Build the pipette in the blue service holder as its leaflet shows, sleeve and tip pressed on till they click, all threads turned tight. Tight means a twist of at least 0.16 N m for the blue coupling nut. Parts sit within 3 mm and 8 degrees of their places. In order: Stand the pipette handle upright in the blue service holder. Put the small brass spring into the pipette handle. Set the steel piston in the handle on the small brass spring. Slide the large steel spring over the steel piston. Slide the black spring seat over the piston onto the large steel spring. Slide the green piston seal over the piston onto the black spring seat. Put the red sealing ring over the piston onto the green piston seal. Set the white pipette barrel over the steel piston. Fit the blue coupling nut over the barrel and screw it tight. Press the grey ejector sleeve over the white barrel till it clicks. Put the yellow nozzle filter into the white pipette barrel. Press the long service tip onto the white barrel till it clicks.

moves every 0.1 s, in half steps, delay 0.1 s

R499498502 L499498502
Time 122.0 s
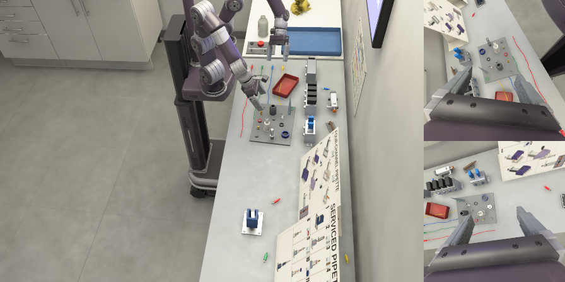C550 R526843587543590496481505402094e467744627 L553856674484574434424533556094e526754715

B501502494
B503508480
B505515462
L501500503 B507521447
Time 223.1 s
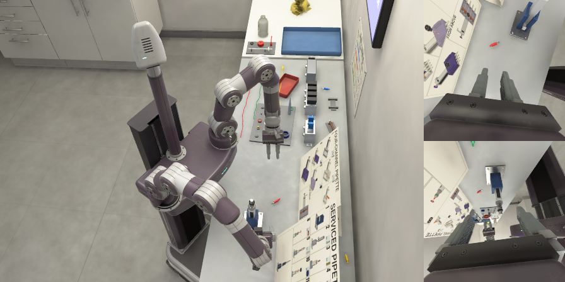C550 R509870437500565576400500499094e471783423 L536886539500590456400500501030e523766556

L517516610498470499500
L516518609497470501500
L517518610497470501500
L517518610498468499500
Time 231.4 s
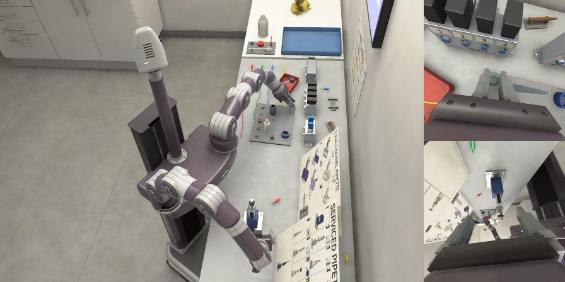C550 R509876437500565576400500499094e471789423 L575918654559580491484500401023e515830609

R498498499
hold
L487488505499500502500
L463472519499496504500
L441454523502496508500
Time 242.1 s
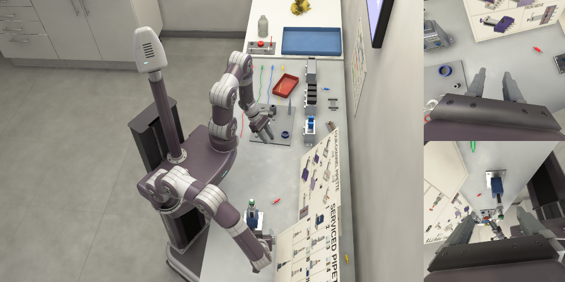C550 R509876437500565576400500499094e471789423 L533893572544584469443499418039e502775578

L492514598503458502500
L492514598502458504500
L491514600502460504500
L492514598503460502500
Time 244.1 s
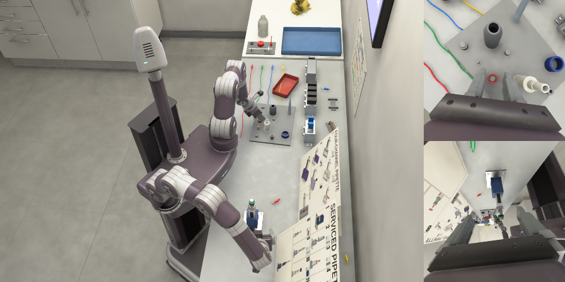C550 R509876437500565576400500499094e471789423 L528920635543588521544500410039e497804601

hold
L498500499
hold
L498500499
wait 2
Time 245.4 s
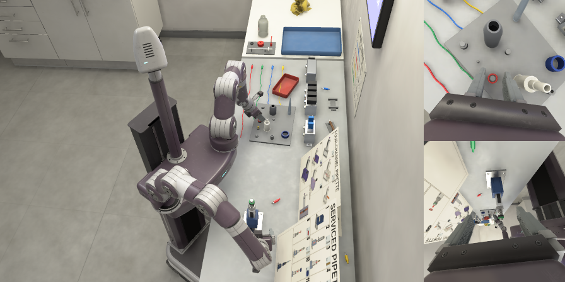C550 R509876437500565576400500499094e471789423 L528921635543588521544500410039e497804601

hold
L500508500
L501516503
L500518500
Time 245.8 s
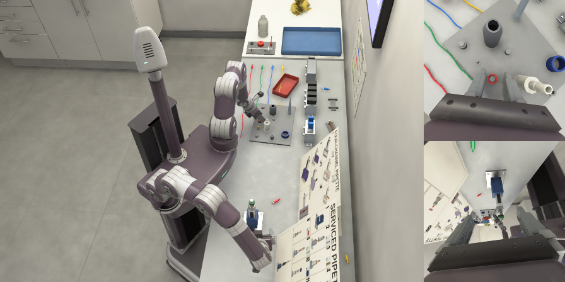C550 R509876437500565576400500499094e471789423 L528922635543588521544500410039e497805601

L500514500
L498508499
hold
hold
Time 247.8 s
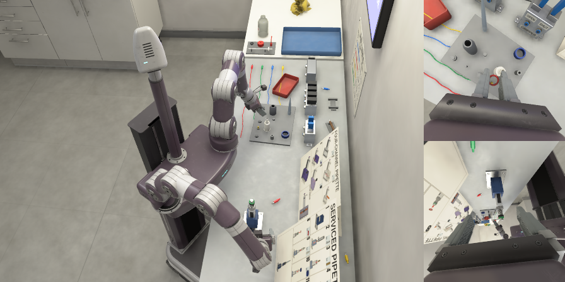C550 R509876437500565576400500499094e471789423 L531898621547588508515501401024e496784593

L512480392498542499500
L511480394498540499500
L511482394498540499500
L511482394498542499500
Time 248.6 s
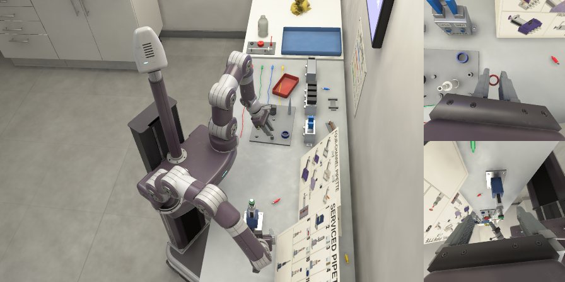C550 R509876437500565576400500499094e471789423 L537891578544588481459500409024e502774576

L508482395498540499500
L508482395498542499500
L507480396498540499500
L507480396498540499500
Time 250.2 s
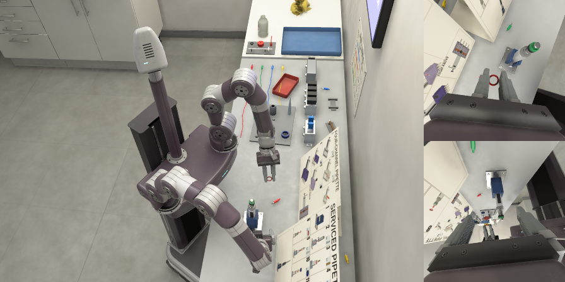C550 R509876437500565576400500499094e471789423 L526877496502588452400501497024e504761532

L431482424497540501500
L434484429497538501500
L439484437499534502500
L451488448499528502500
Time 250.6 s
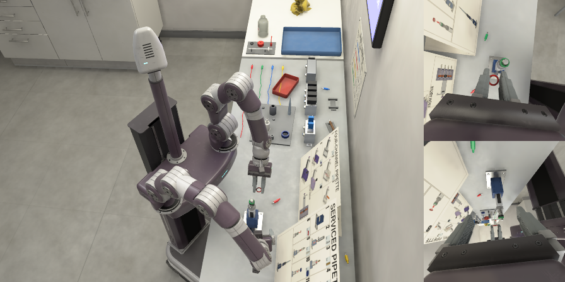C550 R509876437500565576400500499094e471789423 L513873481489588453403501525024e499758525

L460492459499522502500
L471500471497514501500
L480504479
L490506491
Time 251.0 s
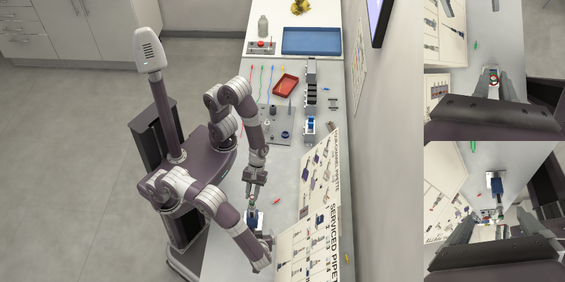C550 R509876437500565576400500499094e471789423 L506873473482587455407501537024e498758520

L497504498500500500500
L499504502
L499504502
hold
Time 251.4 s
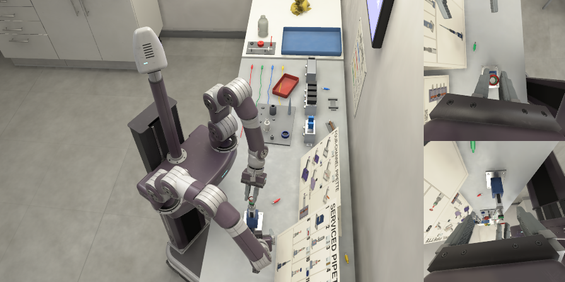C550 R509876437500565576400500499094e471789423 L505874472482587455407500537024e498759518

L497500501
L497500501
hold
hold
hold
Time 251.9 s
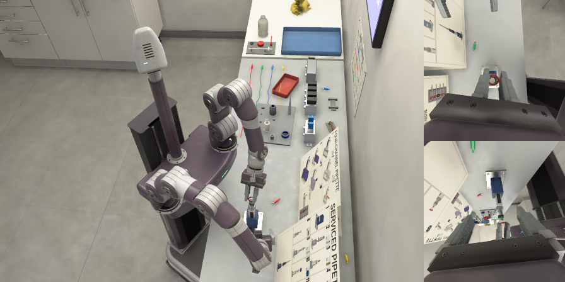C550 R509876437500565576400500499094e471789423 L505874472482587455407501537024e498760518

hold
L499500504
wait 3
L501502503
L501504503
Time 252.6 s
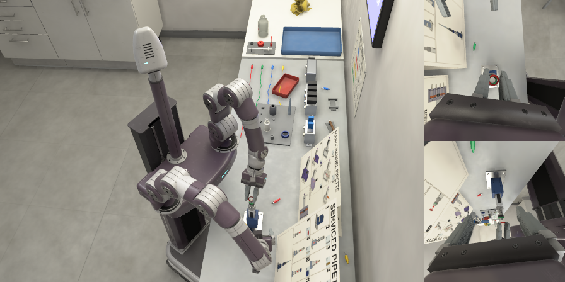C550 R509876437500565576400500499094e471789423 L505875472482587455407501537024e498760518

L501506503503500499500
L501506503
L499506502
L498506503
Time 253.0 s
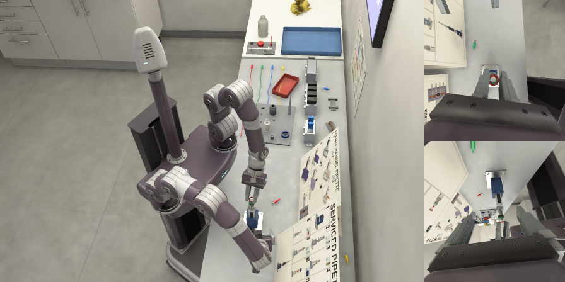C550 R509876437500565576400500499094e471789423 L506876473482588456407500537024e499761517

L498504503
L499506502
L500508500
L499508502
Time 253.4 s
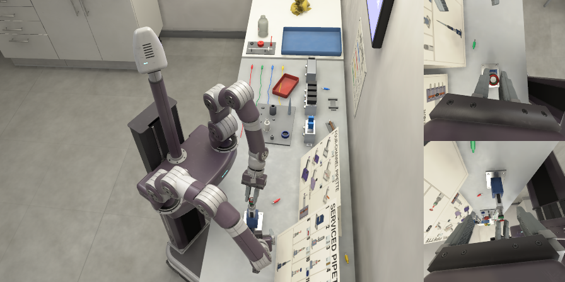C550 R509876437500565576400500499094e471789423 L506877473482588456407500537024e499762517

hold
hold
hold
hold
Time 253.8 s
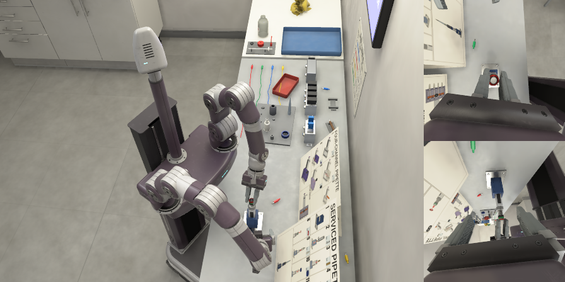C550 R509876437500565576400500499094e471789423 L506878473483588456407500537024e500763516

hold
L497500501500500500511
hold
hold
hold
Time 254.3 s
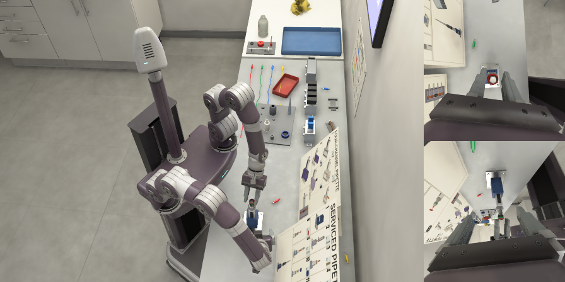C550 R509876437500565576400500499094e471789423 L506879473482588456407500537035e500763516

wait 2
L513488528500496500510
L527482552500492500500
L541490568500480500500
L550504570500468500500
L553512572500462500500
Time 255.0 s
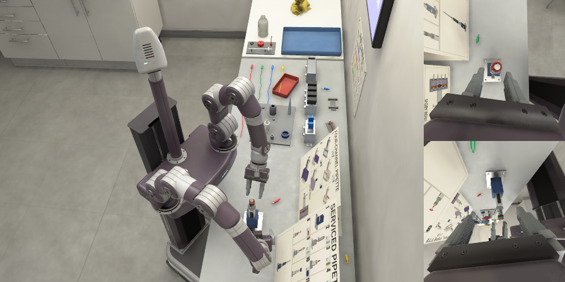C550 R509876437500565576400500499094e471789423 L511876481485588455405500531045e501760522

L554514570501462498500
L553514572503462499500
L553514575503462499500
L547514577503462499500
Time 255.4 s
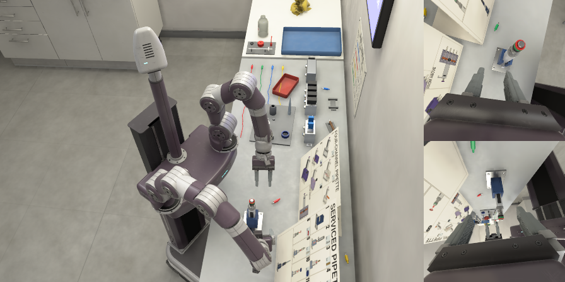C550 R509876437500565576400500500094e471789423 L522879496498588452400500505045e504762530

L543514580501462498500
L536514582501462498500
L531516583503462499500
L524516586503460499500
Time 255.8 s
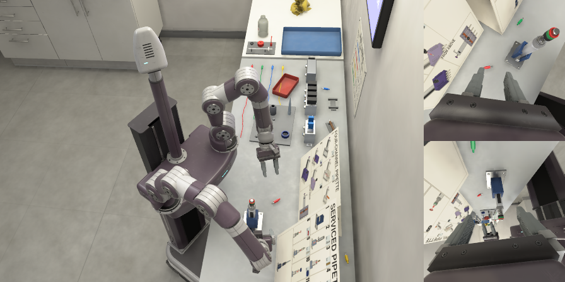C550 R509876437500565576400500500094e471789423 L531882512510588453402500478045e508765539

L520514588503460499500
L516514591503462499500
L512514590502462501500
L509514590502462501500
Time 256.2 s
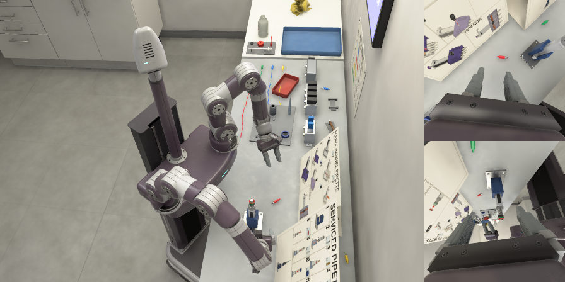C550 R509876437500565576400500499094e471789423 L536886530522588458412500452045e508767549

L506514591503462499500
L502514593503460499500
L500514594503460499500
L498512593502462501500
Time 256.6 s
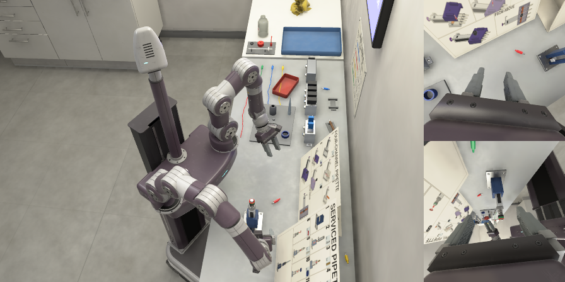C550 R509876437500565576400500499094e471789423 L538889549533588465428499430045e506770560

L500512594502462501500
L498512595502460501500
L498514595503460499500
L498512593503462499500
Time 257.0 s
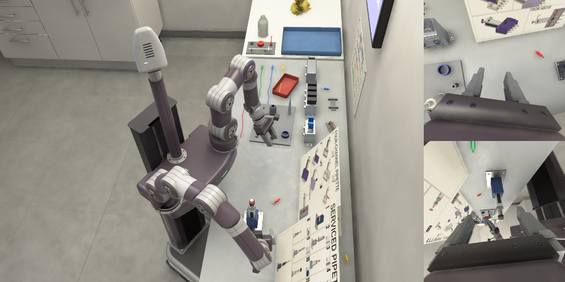C550 R509876437500565576400500499094e471789423 L537892568540588475450499414045e504773570

L497512594502460501500
L498512595502460501500
L498514595502462501500
L497512594502462501500
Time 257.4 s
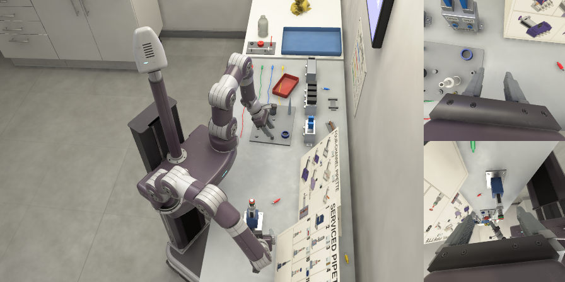C550 R509876437500565576400500499094e471789423 L537895587545588487475499403045e501777578

L495512593502460501500
L496512589503462499500
L496512582503466499500
L496510570502472501500
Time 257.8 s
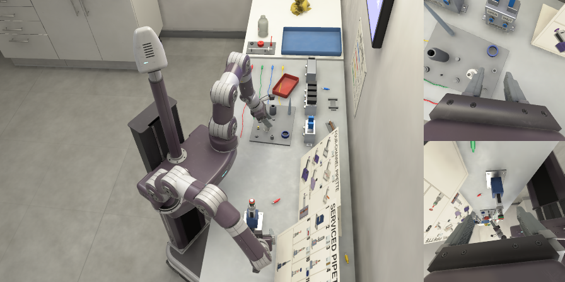C550 R509876437500565576400500499094e471789423 L537898605547588500501499400045e500781585

L498510557502478501500
L498512539502486501500
L496512524
L497508512
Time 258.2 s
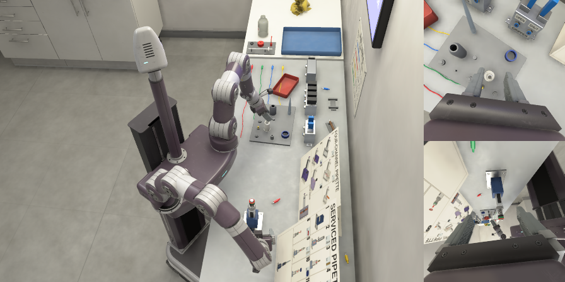C550 R509876437500565576400500499094e471789423 L537901617546589508517500401045e500785589

L498506503
hold
L498500499
hold
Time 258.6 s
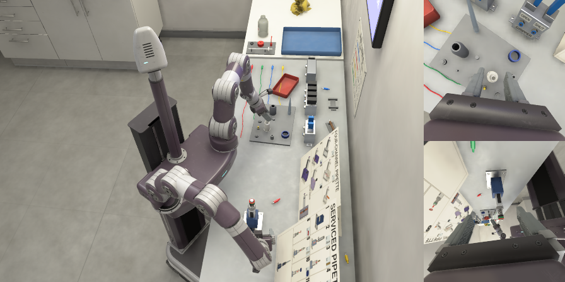C550 R509876437500565576400500499094e471789423 L537902619545589508518500402045e501786591

hold
hold
hold
L498496496
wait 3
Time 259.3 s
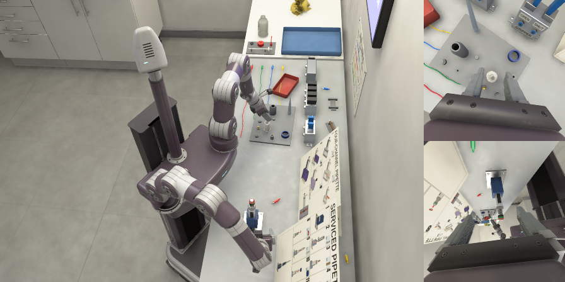C550 R509876437500565576400500499094e471789423 L537902619545589508518500402045e500786590

L498516499
L498536499
L498548499
L498550499
L498548499
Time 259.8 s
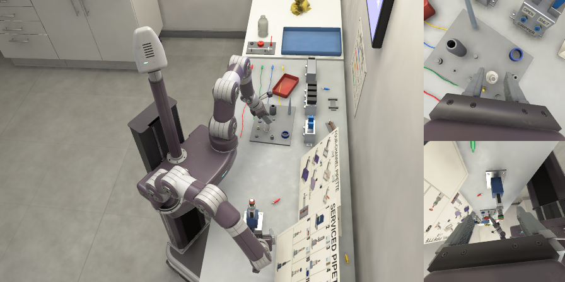C550 R509876437500565576400500499094e471789423 L537909619545589508518500402045e501792592

L498542499
L497532498
L497522501
L497510501
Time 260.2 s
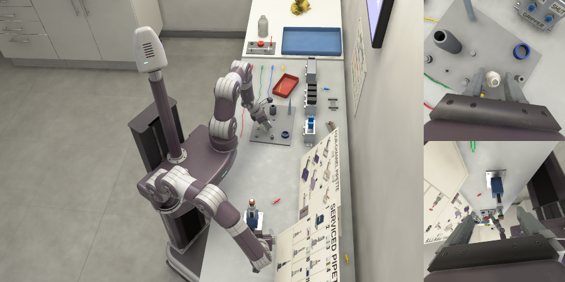C550 R509876437500565576400500499094e471789423 L537918618545589508517500402045e502800594

hold
hold
L498498499501498498480
hold
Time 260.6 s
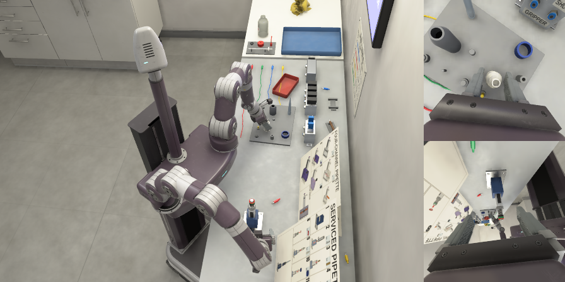C550 R509876437500565576400500499094e471789423 L537919618545589508518500402045e502802594

L498498499500500500500
hold
hold
L498498499500500500494
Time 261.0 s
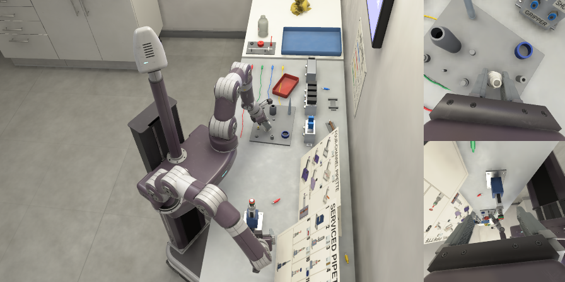C550 R509876437500565576400500499094e471789423 L537920618546589509518500402030e502802594

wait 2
L497468493500506500500
L500442483500514500500
L503440456498526499500
L506458427498534499500
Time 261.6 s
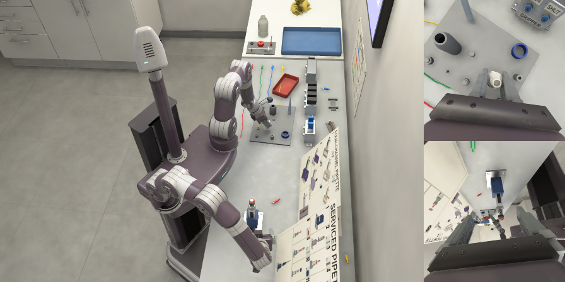C550 R509876437500565576400500499094e471789423 L537914617546589507514501401030e502797593

L507468415498538499500
L507470411498540499500
L507470411498540499500
L507472411498540499500
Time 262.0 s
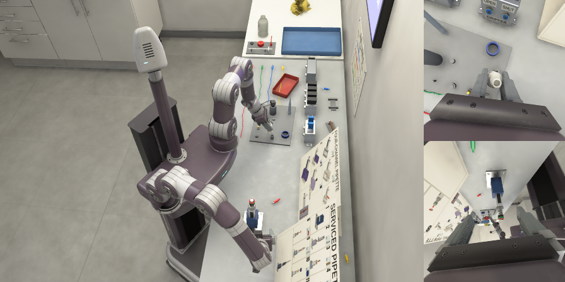C550 R509876437500565576400500499094e471789423 L538907602546589495489500401030e503789587

L507472411498540499500
L504470411498540499500
L504470411498540499500
L504470411498540499500
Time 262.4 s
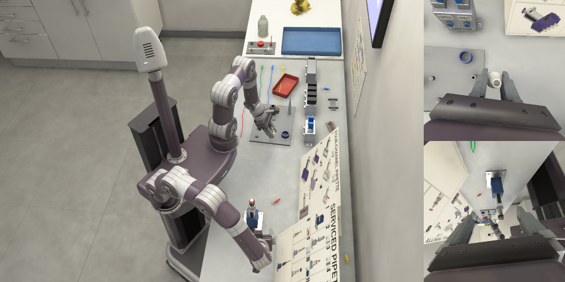C550 R509876437500565576400500499094e471789423 L540901584543589483462500407030e506783579

L502470412498540499500
L499470412498540499500
L496470413498542499500
L494470412498542499500
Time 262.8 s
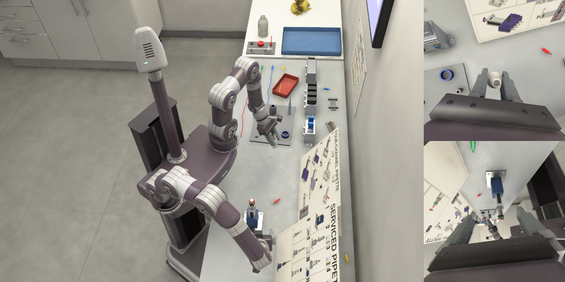C550 R509876437500565576400500499094e471789423 L541895566537589472438500421030e508777570

L489472413498540499500
L486472413498538499500
L480470414498540499500
L477470417497540501500
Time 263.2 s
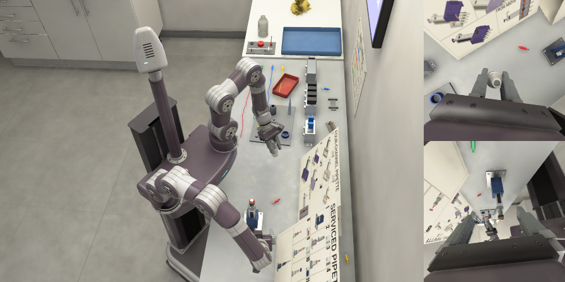C550 R509876437500565576400500499094e471789423 L540890548527589463419501442030e510771560

L474470417497540501500
L471470418497540501500
L468470418498540499500
Re499500502 L464470420498540499500e495474453
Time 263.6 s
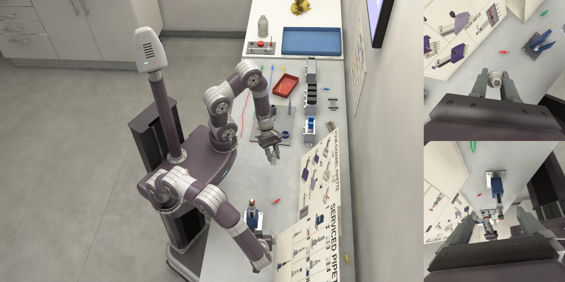C550 R509876437500565576400500499094e471789423 L536884531516589457406500466030e509766550

L462470424497540501500
L459470424497540501500
L458470423497540501500
L457470425498538499500
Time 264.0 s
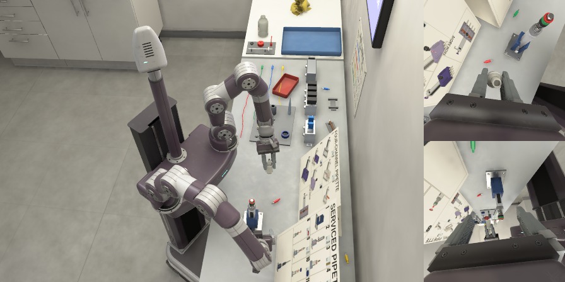C550 R509876437499565576400500499094e471790423 L528878515503589454400500494030e507761540

L457470428497538501500
L457470428497540501500
L457470428499540502500
L456470429499540502500
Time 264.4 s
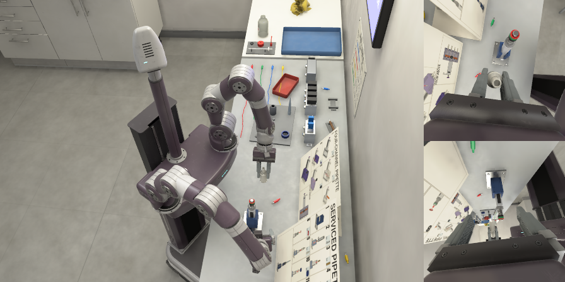C550 R509876437500565576400500499094e471789423 L520873499491589455402501521030e502757532

L459470432497538501500
L462472435497536501500
L466476446497530501500
L471482457497524501500
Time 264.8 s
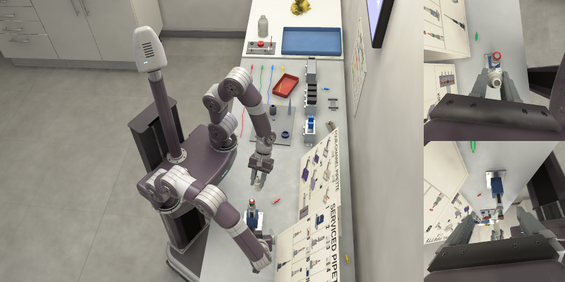C550 R509876437500565576400500499094e471789423 L512867485479589459411501546030e499754526

L481490468497514501500
L486498478
L492502490
L497504498
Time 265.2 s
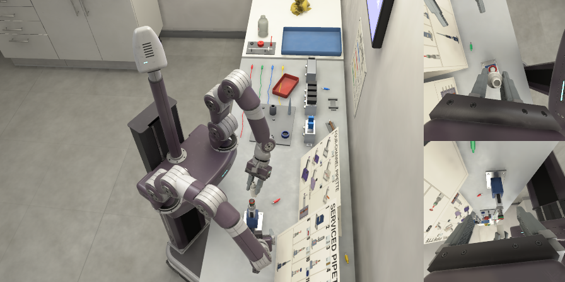C550 R509876437500565576400500499094e471789423 L508865478475588461417501556030e498754523

L498504499
L500504500
L499504502
hold
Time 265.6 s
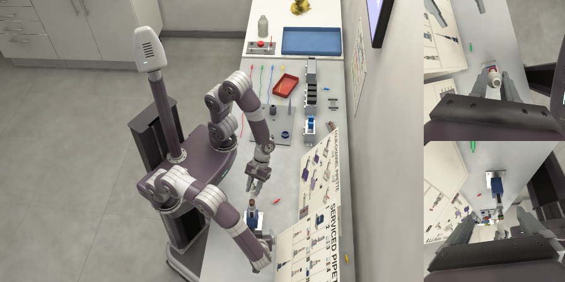C550 R509876437500565576400500499094e471789423 L508867477474588461417501556030e499754522

L499502502
hold
L497502501
hold
